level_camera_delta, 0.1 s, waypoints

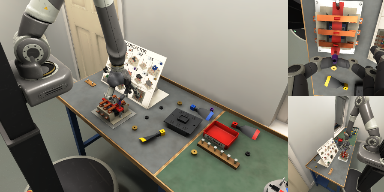R -132 710 911, -2 100 -4, 71 4 71, 9, tips 0 -20 159, 30 95 176, 0 12 160, -30 95 176. Base. Camera 831, -1 60 80, 100 1 0

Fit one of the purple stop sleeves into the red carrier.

R500508500501501499491t500507497i500500500m500489494r500500500 B500500500
